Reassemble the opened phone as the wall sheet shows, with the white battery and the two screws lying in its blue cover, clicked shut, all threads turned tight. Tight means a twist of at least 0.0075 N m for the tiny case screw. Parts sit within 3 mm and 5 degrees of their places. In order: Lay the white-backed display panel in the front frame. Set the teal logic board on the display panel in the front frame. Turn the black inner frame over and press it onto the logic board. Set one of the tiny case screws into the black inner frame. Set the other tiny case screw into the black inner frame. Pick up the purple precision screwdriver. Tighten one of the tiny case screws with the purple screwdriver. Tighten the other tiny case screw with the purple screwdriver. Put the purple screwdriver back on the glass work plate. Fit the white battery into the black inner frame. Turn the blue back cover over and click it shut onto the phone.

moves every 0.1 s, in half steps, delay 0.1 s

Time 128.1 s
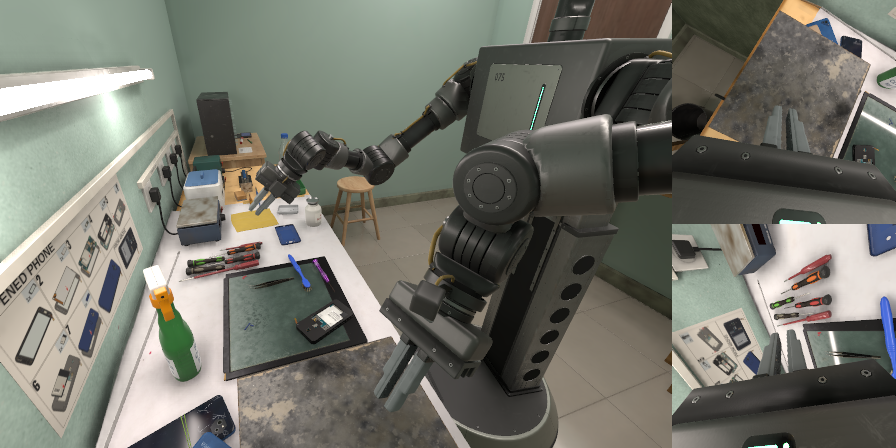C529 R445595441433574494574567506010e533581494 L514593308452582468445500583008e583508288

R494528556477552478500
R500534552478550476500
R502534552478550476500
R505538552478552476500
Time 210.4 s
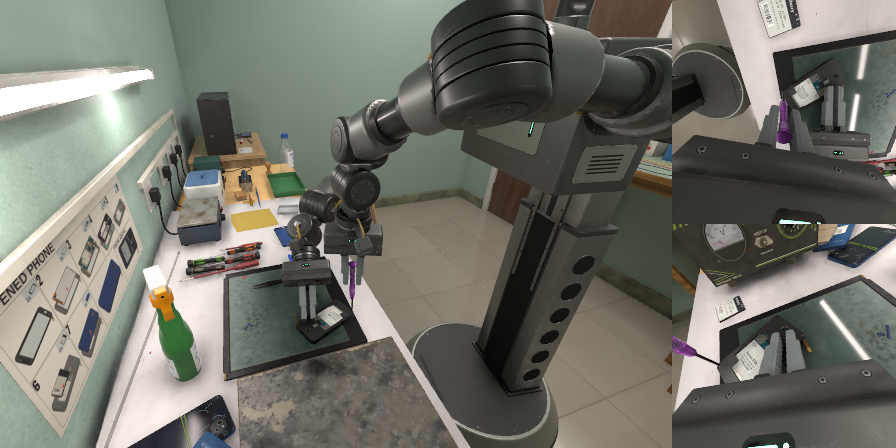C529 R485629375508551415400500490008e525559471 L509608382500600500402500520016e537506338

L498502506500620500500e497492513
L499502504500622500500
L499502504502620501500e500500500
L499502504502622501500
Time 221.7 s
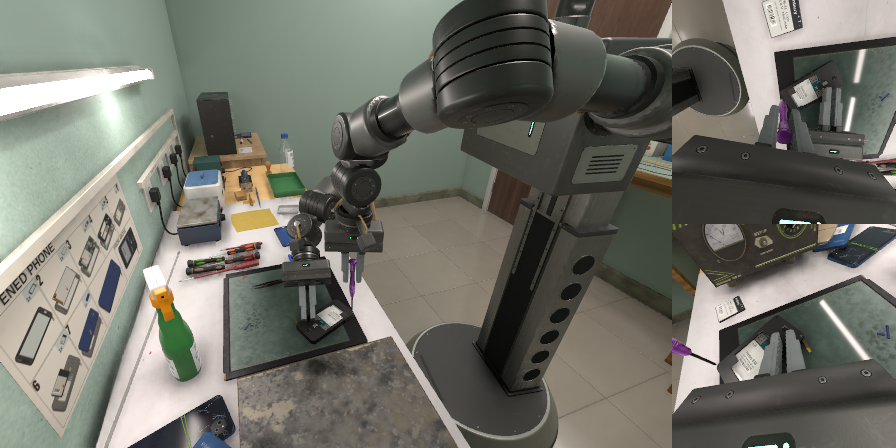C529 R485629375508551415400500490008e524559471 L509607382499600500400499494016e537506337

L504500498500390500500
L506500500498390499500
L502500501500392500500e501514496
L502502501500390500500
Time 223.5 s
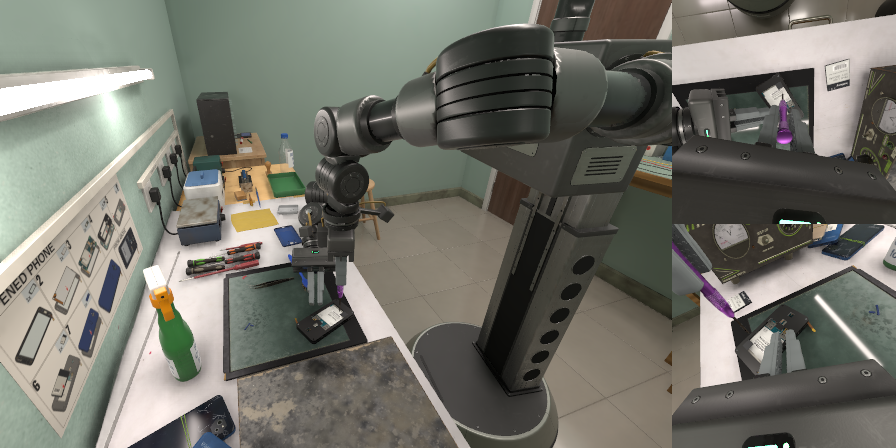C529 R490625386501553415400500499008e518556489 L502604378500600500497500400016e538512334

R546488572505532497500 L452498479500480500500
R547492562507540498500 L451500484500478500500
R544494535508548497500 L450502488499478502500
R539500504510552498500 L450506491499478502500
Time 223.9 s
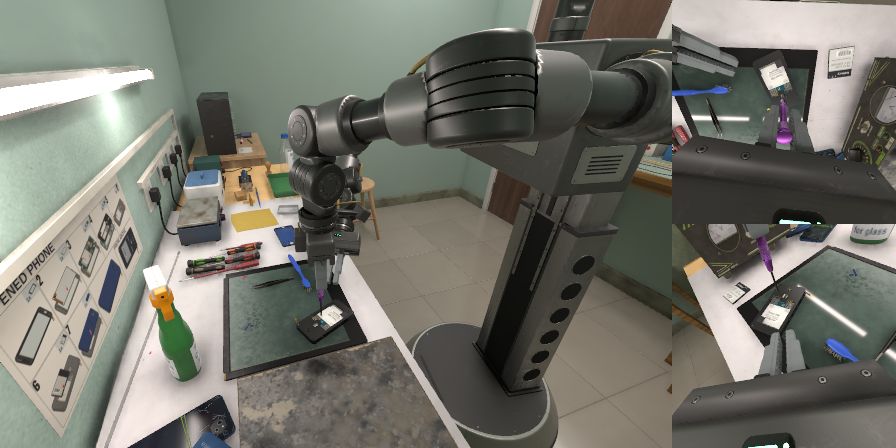C529 R499623400480557420403501526008e517554510 L491603374501600500512500401016e536513338

R524506466510548498500 L451510495500478503500
R510508437507540498500 L454512498502478501500
R501510435506530500500 L464510498500484500500
R498508448504520498500 L479506500500490500500
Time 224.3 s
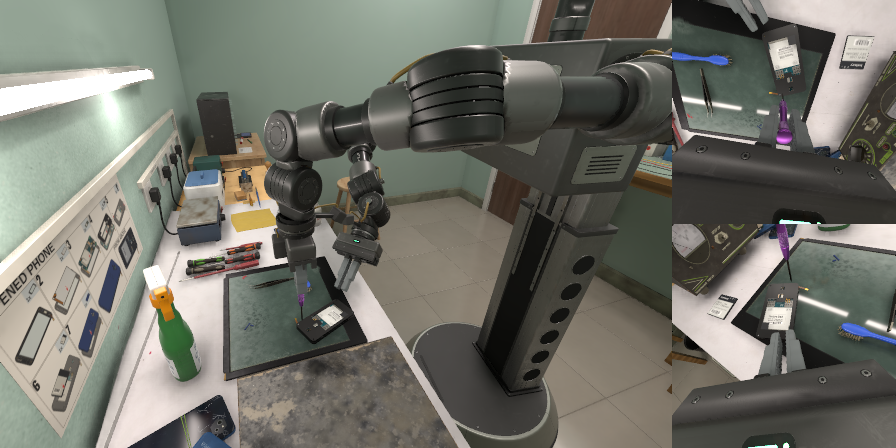C529 R503624392457562434416501555008e519560503 L482605373500600501528501404016e533516346

R499504470503512500500 L490502502
R500500484
hold
hold
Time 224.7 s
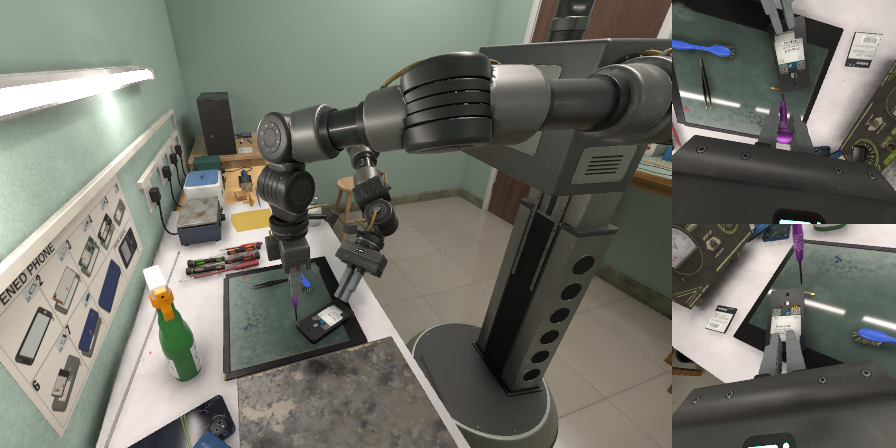C529 R503625386453563438421500561008e521563493 L480606373500600500530500405016e532517350

hold
R500500500
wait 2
R500508500500502500500 L503504503
R500518500 L505510504
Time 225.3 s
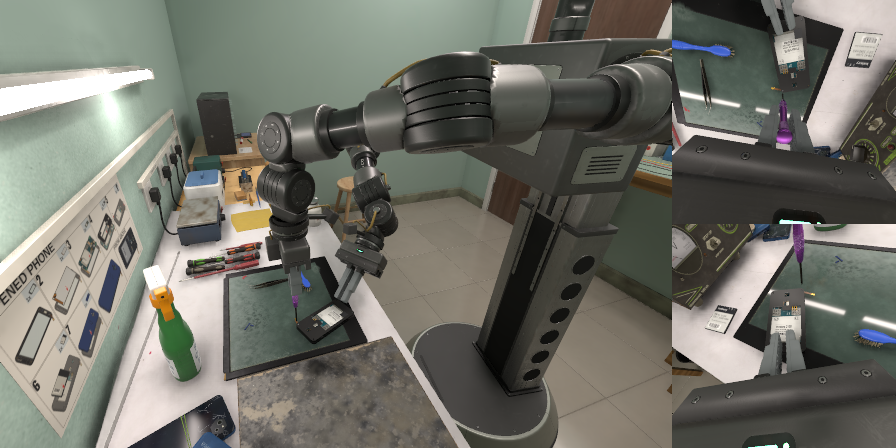C529 R503625386453563438420500561008e521563492 L480606373500600501530500405016e532517349

R500520500 L503510503
R500514500 L502506501
R500510500 L500504500
R502508501 L500506500499506502500e499494502
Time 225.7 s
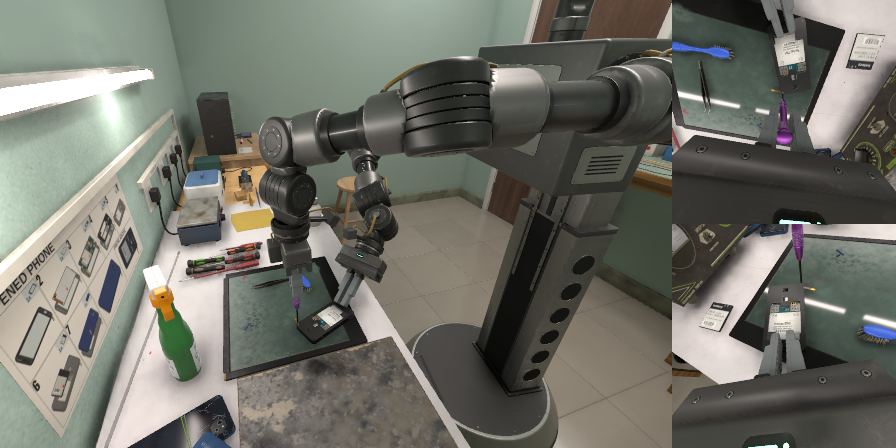C529 R502629386452563439421500561008e522565492 L480608374500600501530500405016e532518349

L500504497499542502500
R500506500 L500504497500584500500
L498504496498606499500
R500506500501500498500 L497504497498608499500
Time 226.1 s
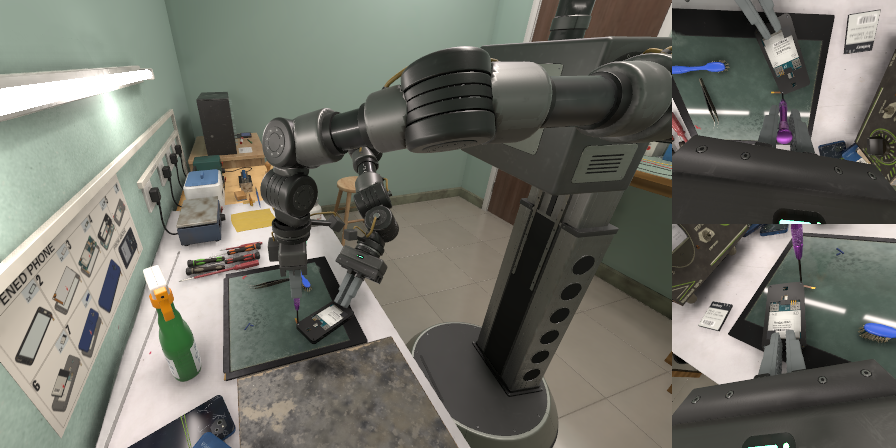C529 R503629386452562438421500561008e523565491 L480608374499600500501500400016e532516350

L497504497498610499500
L496504499500608500500
L496504499500612500500e499492507
L496504499500612500500e499500507
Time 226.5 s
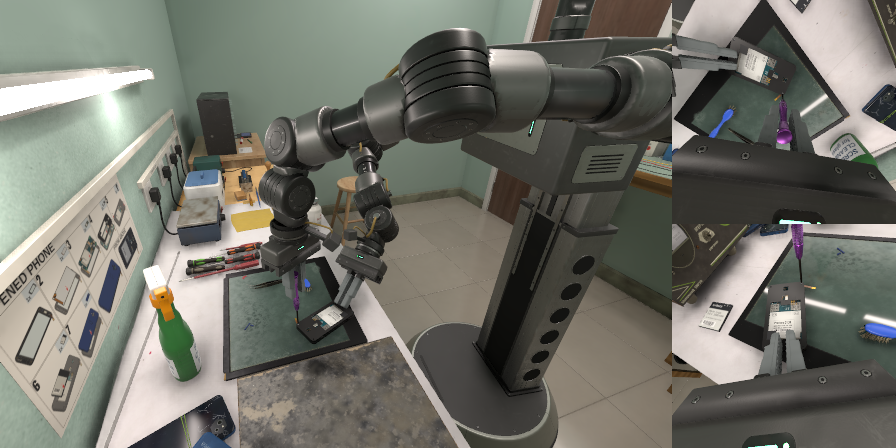C529 R503629386452562438421500562008e523565491 L480608373500600500431500428016e532513352

L494504500500610500500e497502503
L494504500500610500500e497504503
L495504503499612502500e499506507
L495504503499608502500e497502503
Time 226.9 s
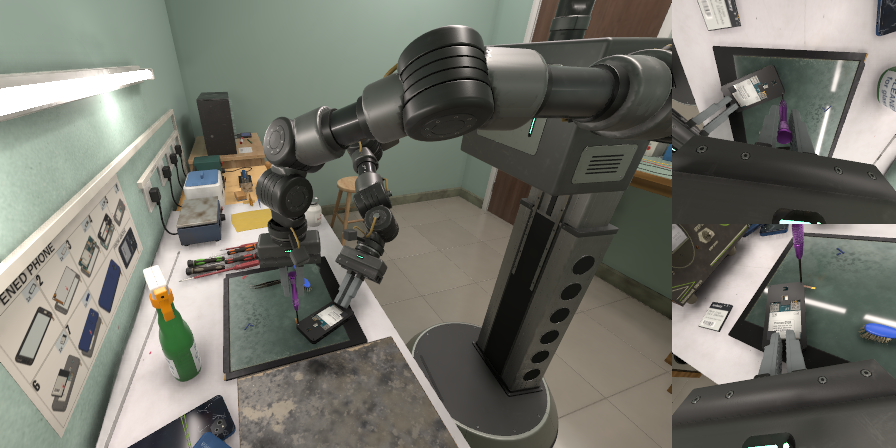C529 R503629386452562438421500562008e522565491 L479608373500600500400500499016e532512353

L496504505500610500500e497504503
L497504503500610500500
L499504504500608500500e498500499
L499504504500602500500e498506496
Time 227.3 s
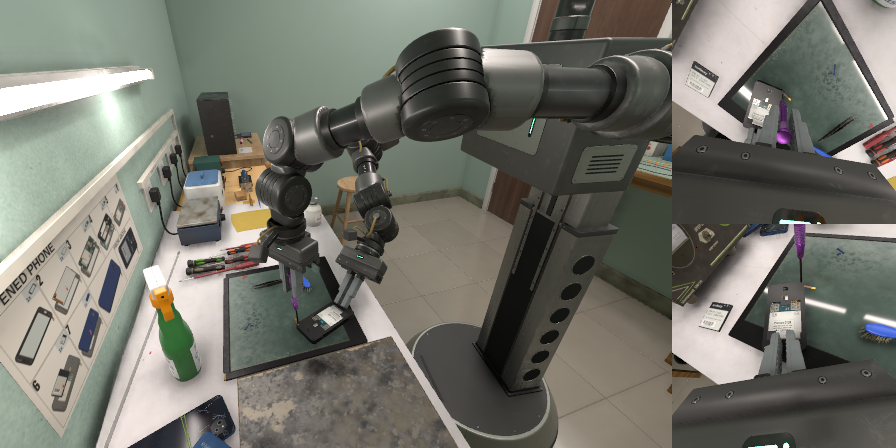C529 R503629386452562438421500562008e522565491 L478608374500600500428500570016e532512354

L499504502501564498500
R499506502 L499504502501526498500
hold
L500504500
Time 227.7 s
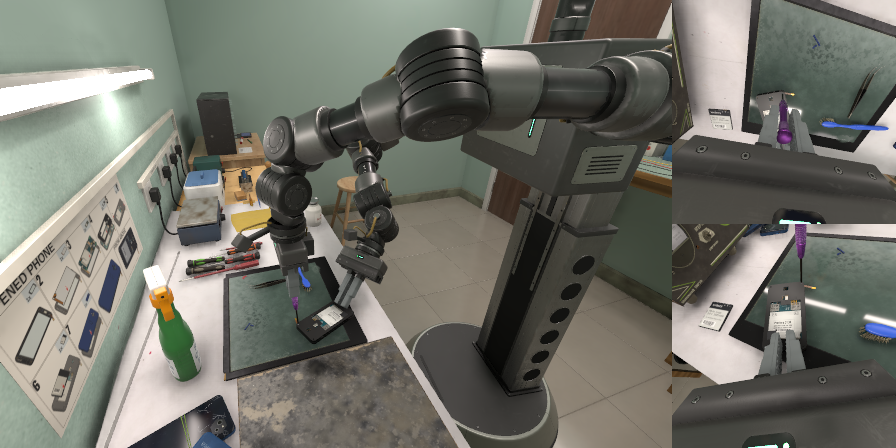C529 R503629386452562438421500562008e522565491 L478608374500600500469500595016e531513355

L500502500
L500498500
L500494500500492500500
L500494497500450500500
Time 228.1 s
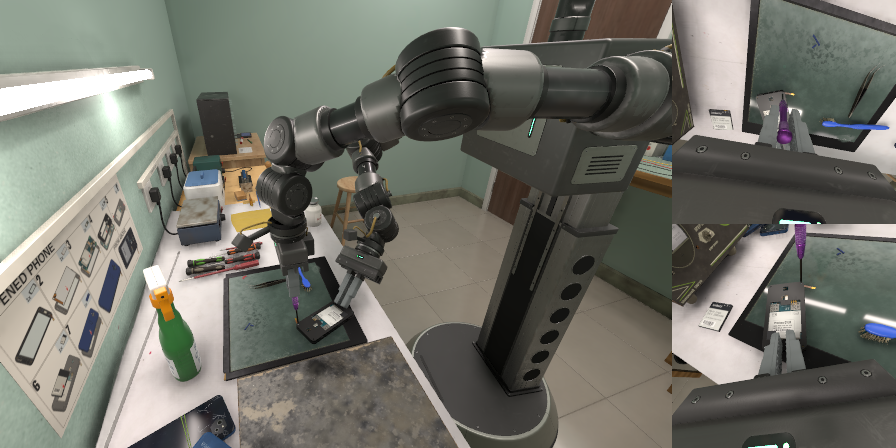C529 R503629386452562438421500562008e522565491 L478608374500600500470500595016e532513354

L498496496500404500500
L500500494500380500500
L501502496500374500500
L504502495500376500500e500522487
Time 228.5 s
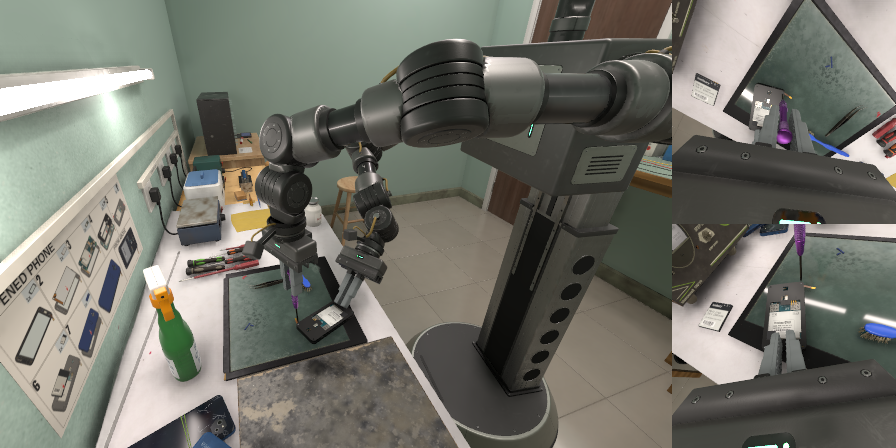C529 R503629386452562438421500562008e522565491 L478607374500600500431500572016e532516353

L504500495500376500500e504510490
L504500498500374500500e502496494
L503500500500374500500e503496497
L504500501500376500500e504498495
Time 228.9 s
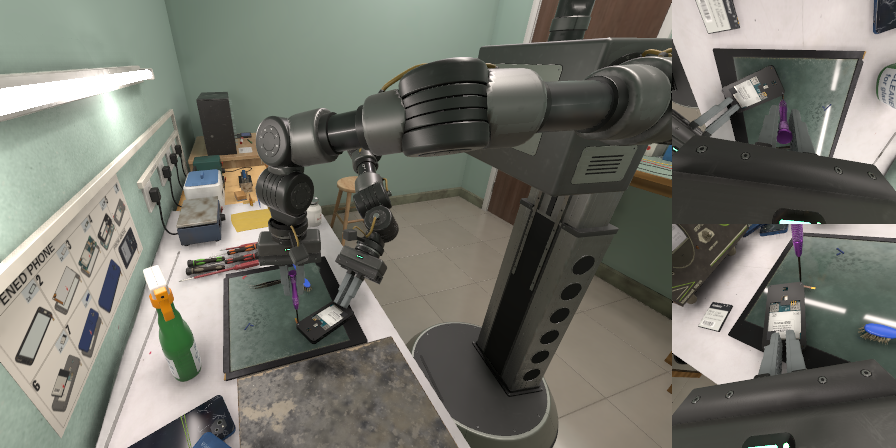C529 R503629386452562438421500562008e522565491 L479607373500600500402500480016e532518350

L504502501500376500500e501498496
L504500501500376500500e501498496
L503500503500376500500e497500497
L503502503500374500500e498500499
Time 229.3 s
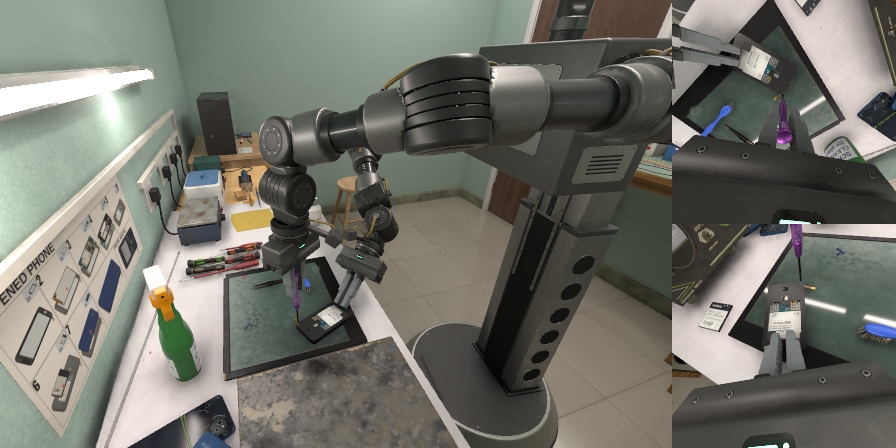C529 R503629386452562438421500562008e522565491 L480607373500600500454500411016e532518350

L502504504500384500500
L500506503500426500500
L500508500500478500500
L498504499500544500500
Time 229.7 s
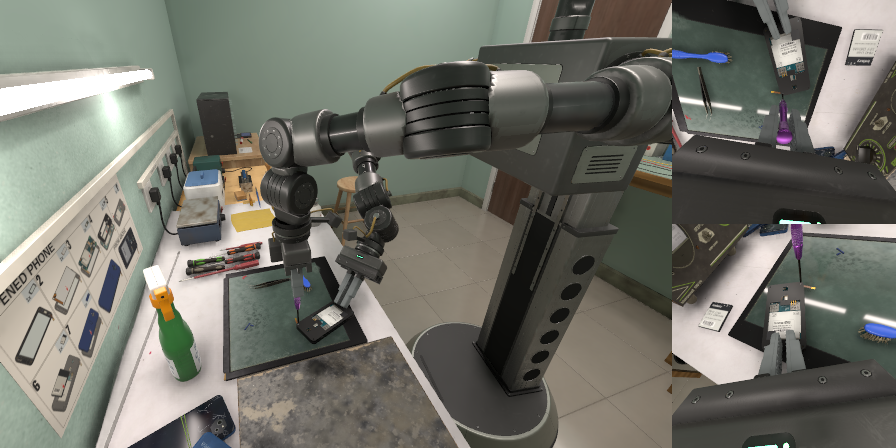C529 R503629386452562438421500562008e522565491 L481608374500600500528500404016e532520350

L498506496500594500500e502480504
L498506496500620500500
L497506495500626500500
L495506496500626500500
